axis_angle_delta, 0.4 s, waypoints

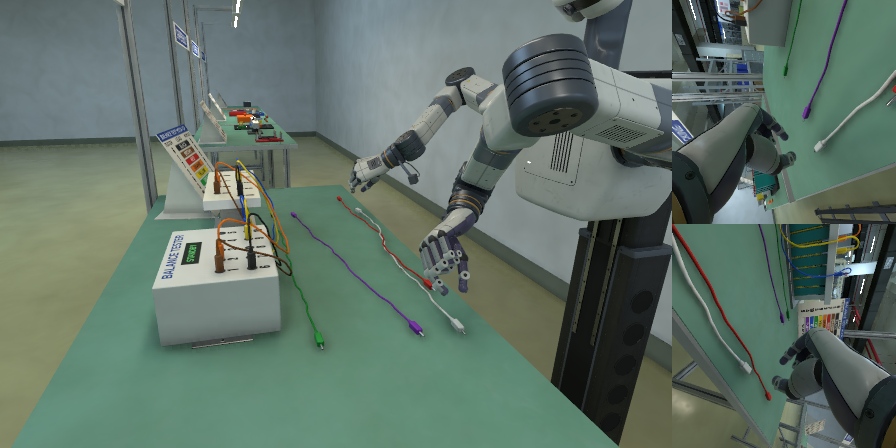R 394 -517 81, 14 -67 -73, 98 18 2, 11, tips 15 29 124, 15 64 125, 6 44 74, -10 40 66, -22 39 59. L 425 161 77, -1 70 -72, -100 -3 -1, 10, tips 15 -29 124, 15 -65 125, 6 -43 74, -10 -40 66, -21 -39 60. Camera 780 760 421, -22 -92 -33, -97 24 0

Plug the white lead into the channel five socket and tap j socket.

right position: -0.8 -0.7 -3.8; rotation: -0.96 0.24 0.18 2.8; gripper: 1.1; thumb: 0.0 0.0 0.0; index: 0.0 0.0 0.0; middle: 0.0 0.0 0.0; ring: 0.0 0.0 0.0; little: 0.0 0.0 -0.1
left position: -0.7 0.3 -3.5; rotation: 0.88 0.26 -0.40 3.8; gripper: 1.0; thumb: 0.0 0.0 0.0; index: -0.1 0.0 -0.1; middle: 0.0 0.0 -0.1; little: 0.0 0.0 0.0
